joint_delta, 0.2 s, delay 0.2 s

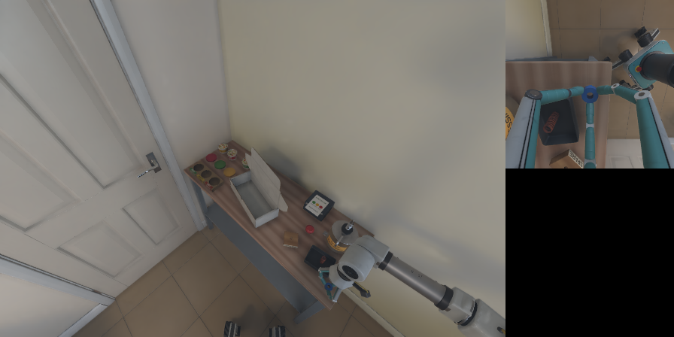R joints -33 102 33 132 -86 81 119, 328 -295 53, 0 0 -100, -34 94 0, 24, tips 0 -18 199, 16 10 199, -15 9 199. Torso joints 311. Base. Camera 112 -4 976, 68 6 -73, 8 -100 -1

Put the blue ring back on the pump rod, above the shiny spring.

R568560544363622578396485t500510497i487492495m513492495 B500500500
